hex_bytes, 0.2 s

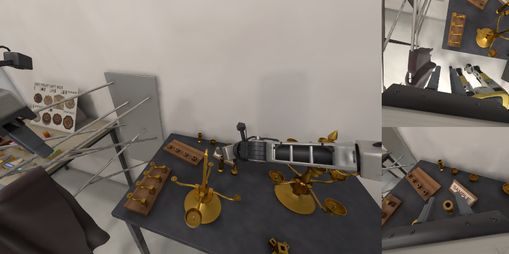R 144 427 480, -27 63 73, 94 -1 35, 47. L -292 186 213, 7 98 19, 93 0 -36, 24. Base. Head 1 33. Camera 557, 0 54 84, 100 0 0

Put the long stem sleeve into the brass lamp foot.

7597FB87F8208277EC922800800800800800800C81800800800800800
